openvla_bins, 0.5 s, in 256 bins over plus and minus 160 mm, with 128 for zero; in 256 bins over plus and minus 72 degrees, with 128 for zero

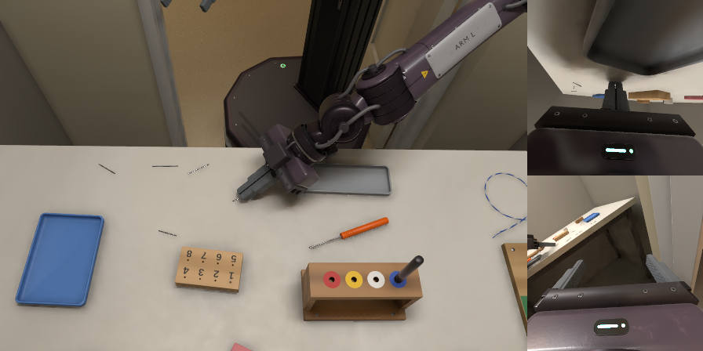R -178 -392 1024, -44 86 -27, -83 -27 49, 110. L -30 29 790, -73 58 36, 42 80 -42, 1. Camera 721, 5 -48 -87

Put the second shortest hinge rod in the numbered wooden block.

128 128 128 128 128 128 255 128 124 110 132 124 124 0
